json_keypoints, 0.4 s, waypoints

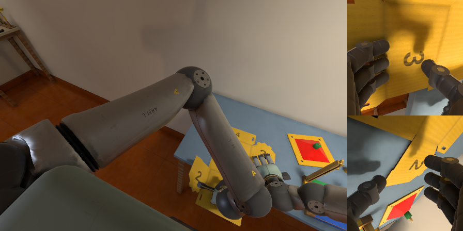R 523 -200 48, 72 -2 -69, 57 59 57, 48, tips 0 -33 145, 23 32 146, 0 32 146, -23 32 146. L 366 -69 28, 42 -2 -91, 91 0 42, 40, tips 0 30 145, 23 -28 147, 0 -28 147, -23 -28 147. Base. Camera 124 30 703, 58 28 -77, 43 -90 0
{"right": {"points": [436.2, -197.2, 130.9, 503.7, -219.7, 28.5, 541.9, -179.6, 67.2], "thumb": [0.0, -33.2, 144.6], "index": [23.0, 31.7, 146.4], "middle": [0.0, 32.1, 146.3], "ring": [-23.0, 31.9, 146.3]}, "left": {"points": [316.5, -67.1, 137.3, 393.8, -69.1, 40.7, 339.2, -68.9, 15.7], "thumb": [0.0, 29.8, 144.8], "index": [23.0, -27.7, 146.7], "middle": [0.0, -28.0, 146.8], "ring": [-23.0, -27.7, 146.6]}, "base": [0.0, 0.0, 0.000]}

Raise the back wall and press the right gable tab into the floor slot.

{"right": {"points": [434.2, -201.0, 115.1, 513.1, -219.4, 20.3, 548.4, -185.5, 67.5], "thumb": [0.0, -32.9, 144.7], "index": [23.0, 32.5, 147.2], "middle": [0.0, 32.0, 147.2], "ring": [-23.0, 32.0, 146.3]}, "left": {"points": [316.7, -67.0, 119.4, 393.8, -69.1, 22.7, 339.1, -68.8, -2.3], "thumb": [0.0, 30.6, 145.2], "index": [23.0, -27.8, 146.9], "middle": [0.0, -27.8, 146.9], "ring": [-23.0, -27.4, 146.6]}, "base": [0.1, 0.4, 0.000]}
